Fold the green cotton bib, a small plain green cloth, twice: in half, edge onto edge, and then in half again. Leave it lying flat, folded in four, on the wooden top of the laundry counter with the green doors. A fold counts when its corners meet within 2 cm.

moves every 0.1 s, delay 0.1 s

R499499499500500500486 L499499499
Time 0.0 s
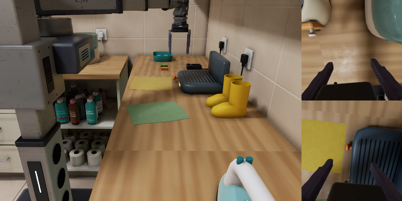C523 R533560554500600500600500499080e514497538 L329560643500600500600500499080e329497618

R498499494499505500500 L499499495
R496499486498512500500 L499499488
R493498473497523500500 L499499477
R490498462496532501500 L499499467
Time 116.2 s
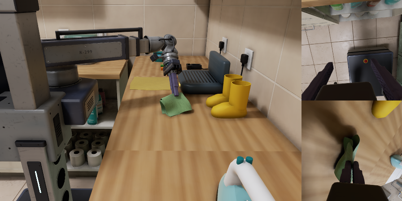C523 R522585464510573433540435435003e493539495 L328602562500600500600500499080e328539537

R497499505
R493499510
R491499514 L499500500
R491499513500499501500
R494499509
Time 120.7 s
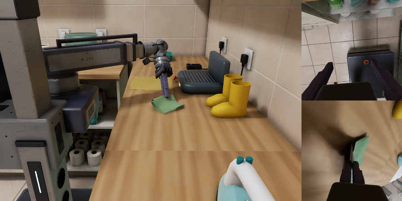C523 R514593477510573432541435436003e487547506 L328609562500600500600500499080e328547537

R499506500 L499506500
L499502500
hold
hold
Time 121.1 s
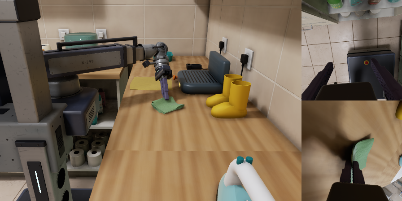C523 R514595477510573432541435436003e486549506 L328612562500600500600500499080e328549537

hold
R497500505500500500500
R494500509
R494500508
R497500504500500501500
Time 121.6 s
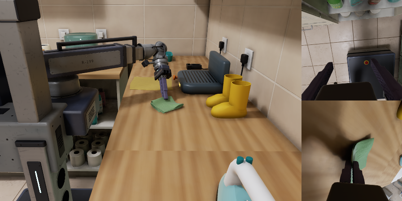C523 R512595479510573432541435436003e485549507 L328612562500600500600500499080e328549537

hold
hold
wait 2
R499499501500500499519
R498499502500499498500
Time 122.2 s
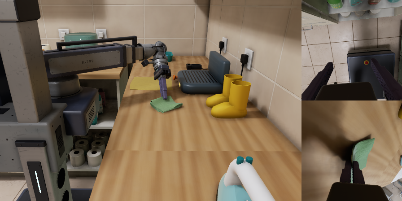C523 R512595480510573433541435436004e486549508 L328612562500600500600500499080e328549537

R498499503
R498499503500499499500
R498499504500499499500
R496499505500499498500
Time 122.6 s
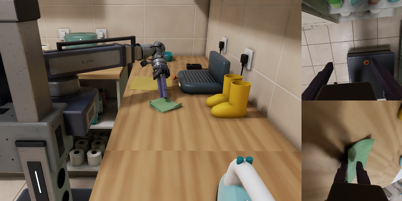C523 R511595481512573433541435436023e484549508 L328612562500600500600500499080e328549537

R495499506500499498500
R495499507500498497500
R495500508
R495500507501498498500
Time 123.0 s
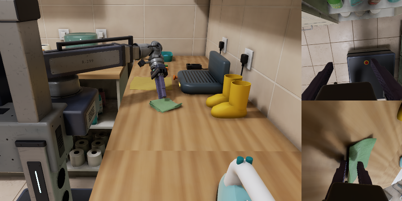C523 R510595484516573434540434437023e480549510 L328612562500600500600500499080e328549537

R497500505
R498499502500499499500
hold
hold
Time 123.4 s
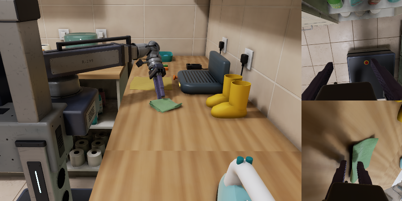C523 R509595485517573434540434437023e478549510 L328612562500600500600500499080e328549537

hold
R500497500 L500497500
R500490500e500491500 L500491500e500491500
R500482500e500483500 L500482500e500483500
R500475500e500477501 L499475501e500477500
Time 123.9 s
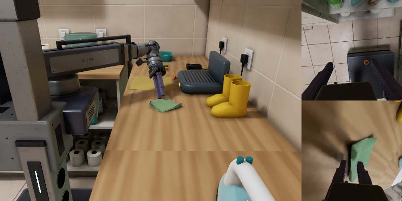C523 R509592485517573434540433437023e479546510 L328609562500600500600500499080e328546537

R500475500e500475500 L499475501e500475500
R499479500e500480500 L499480500e500480500
Re500489500 L500489500e500489500
hold
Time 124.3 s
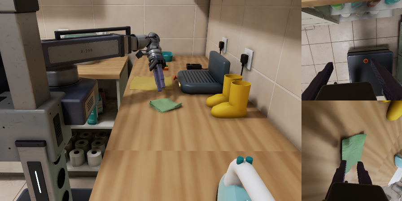C523 R509584485517573434540434437023e478538510 L328601562500600500600500499080e328538537

R500500501
hold
hold
hold
R497501497501501500478
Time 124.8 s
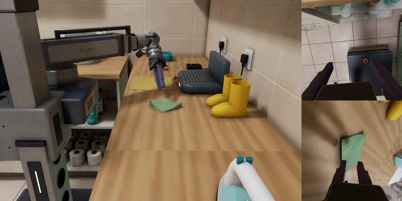C523 R509584485517573434540434437023e479539510 L328601562500600500600500499080e328539537

R495503494502503501500
R491506490504505503500
R489508488505507504500
R486509485507508505500
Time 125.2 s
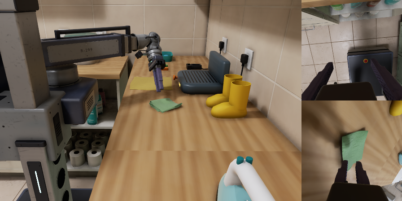C523 R506587482511577437538438432007e479539506 L328601562500600500600500499080e328539537

R485509484507509505500
R485509484507509505500
R487507486506508504500
R489505489505506504500
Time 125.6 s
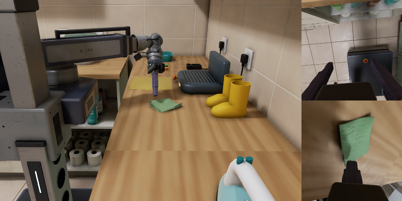C523 R501590475499582443534447422000e480539498 L328601562500600500600500499080e328539537

R492503492504504503500
R495501495
R498500498501501500500
hold
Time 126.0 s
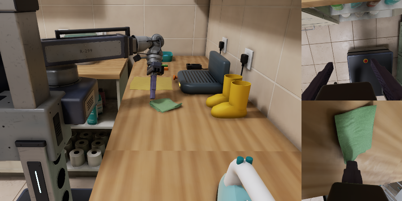C523 R499591473495584446532450419000e480539494 L328601562500600500600500499080e328539537

hold
R500501501502500501500
R500502502503500503500
R500503501504501503500
